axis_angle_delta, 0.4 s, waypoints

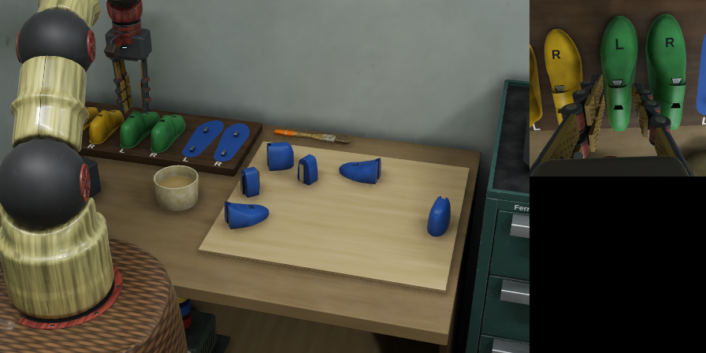R 795 213 882, 0 0 -100, -1 -100 0, 34. Base. Camera -885 -600 1822, 81 24 -53, 27 -96 -2

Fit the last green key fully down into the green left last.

position: -0.1 0.0 -0.3; gripper: 0.0
base: 0.0 0.0 0.0
